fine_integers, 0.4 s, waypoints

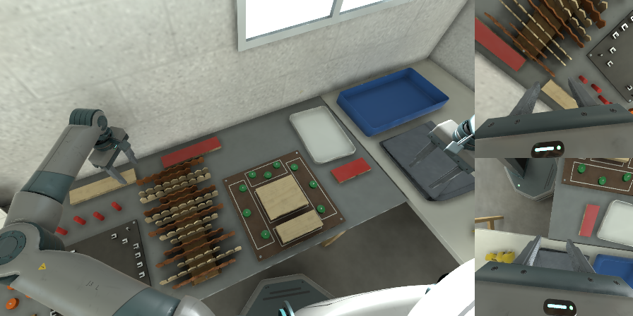R 405 -356 218, 0 0 -100, 97 26 0, 66. L 616 562 124, -1 0 -100, -92 39 1, 74. Base. Camera 134 222 880, 53 -5 -85, -14 -99 -3
40473,-35623,21780,-19071,-24945,47,6627,61634,56197,12376,17292,-26126,-70,7404,0,0,0

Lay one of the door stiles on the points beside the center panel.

40481,-35648,21755,-19082,-24934,64,6627,63838,64485,11126,22015,-22412,-90,7404,7,6,1
